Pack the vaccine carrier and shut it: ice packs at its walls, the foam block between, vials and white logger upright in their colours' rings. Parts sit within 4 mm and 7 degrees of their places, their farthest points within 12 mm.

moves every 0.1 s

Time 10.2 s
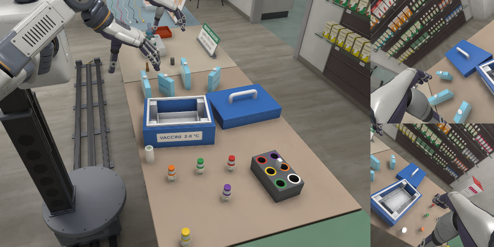C539 R464591424500600500597500526096t515488623i521606624m504606625r487607622l472604602e390577362 L483604523500600500403500474096t515512623i521394624m504394625r487393622l472396602e431571594

hold
R500498500 L500498500
R500493500e500493500 L500493500e500493500
R500486500e499485500 L500486500e500486500
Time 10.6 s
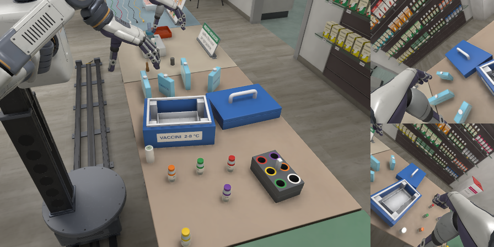C539 R464588424500600500597500526096t515488623i521606624m504606625r487607622l472604602e390576362 L483602523500600500403500474096t515512623i521394624m504394625r487393622l472396602e431570594

R500480500e500480500 L500480500e500480500
R499475500e504480500 L499475500e500477499
R500473500e505479500 L500473500e500476499
R500476500e502478500 L500477500e500477500
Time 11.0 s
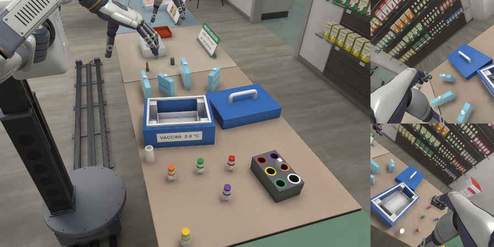C539 R464578424500600500597500526096t515488623i521606624m504606625r487607622l472604602e391568362 L483591523500600500403500474096t515512623i521394624m504394625r487393622l472396602e431561594

R500478500e500477500 L500478500e500477500
R500477500e500477500 L500477500e500477500
R500477500e500476500 L500476500e500477500
R500478501e499476500 L500478500e500477500
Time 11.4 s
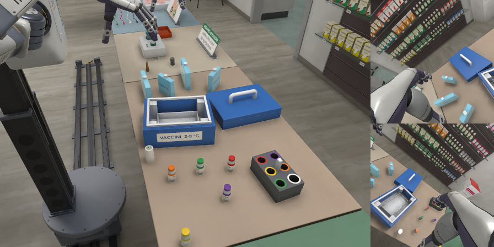C539 R464568424500600500597500526096t515488623i521606624m504606625r487607622l472604602e391558362 L483582523500600500403500474096t515512623i521394624m504394625r487393622l472396602e431551594

R500478500e499476500 L500478500e500477500
R500477500e500477500 L500477500e500477500
R500477500e500477500 L500477500e500477500
R500480500e498477500 L500480500e500478500
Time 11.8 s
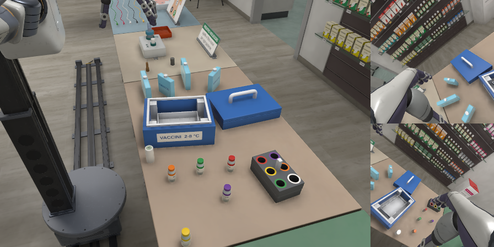C539 R464559424500600500597500526096t515488623i521606624m504606625r487607622l472604602e391548362 L483572523500600500403500474096t515512623i521394624m504394625r487393622l472396602e431542594

R500485500e494476500 L500485500e500481501
R500491500e495485500 L500491500
L500497500
hold
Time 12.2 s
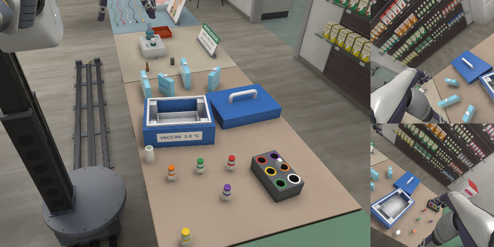C539 R464556424500600500597500526096t515488623i521606624m504606625r487607622l472604602e390542362 L483569523500600500403500474096t515512623i521394624m504394625r487393622l472396602e431536594

hold
hold
hold
B500497500
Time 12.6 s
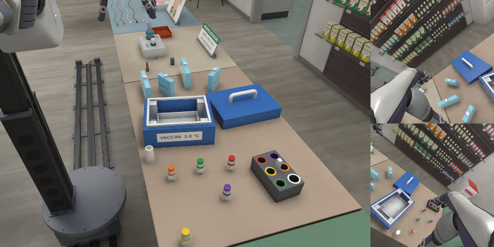C539 R464556424500600500597500526096t515488623i521606624m504606625r487607622l472604602e390542362 L483569523500600500403500474096t515512623i521394624m504394625r487393622l472396602e431537594

B500487500
B500472500
B500457500
B500447500
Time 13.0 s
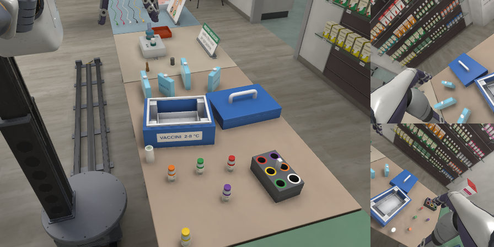C539 R467555413500600499597500526096t515488623i521606624m504606625r487607622l472604602e393542352 L486569512500600500403500474096t515512623i521394624m504394625r487393622l472396602e434537584

B500440500
B500438500
B500439500
B500444500
